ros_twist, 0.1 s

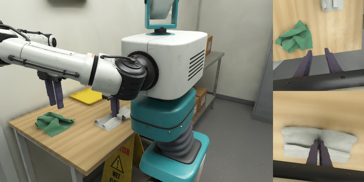R 352 -82 14, 0 0 -100, -15 -99 0, 7. L 457 181 168, 0 0 -100, -100 5 0, 42. Base. Camera -230 632 536, 49 -78 -38, -85 -53 -1

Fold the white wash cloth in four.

right_twist: {linear: {x: 0.000, y: 0.000, z: 0.025}, angular: {x: 0.00, y: 0.00, z: 0.00}}
right_gripper: {position: 0.006}
left_twist: {linear: {x: 0.000, y: 0.000, z: 0.000}, angular: {x: 0.00, y: 0.00, z: 0.00}}
left_gripper: {position: 0.042}
cmd_vel: {linear: {x: 0.000, y: 0.000}, angular: {z: 0.00}}
